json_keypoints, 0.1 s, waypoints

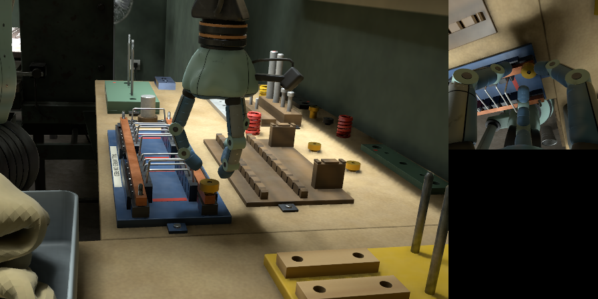R 293 -106 81, 1 0 -100, -75 -67 -1, 35, tips 0 -26 146, 22 12 146, -22 13 146. Base. Camera 131 -752 304, 25 92 -30, 97 -24 7
{"arm": {"points": [291.6, -105.9, 201.4, 313.9, -87.6, 81.7, 272.6, -124.5, 81.2], "thumb": [0.0, -25.8, 146.3], "index": [22.4, 12.4, 146.4], "middle": [-22.0, 13.2, 146.2]}, "base": [0.0, 0.0, 0.000]}

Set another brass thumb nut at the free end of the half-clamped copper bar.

{"arm": {"points": [337.9, -64.8, 206.0, 352.9, -35.8, 87.1, 336.3, -90.1, 85.3], "thumb": [0.0, -26.2, 145.9], "index": [23.7, 12.1, 146.6], "middle": [-22.3, 13.1, 146.1]}, "base": [-0.1, 0.1, 0.000]}
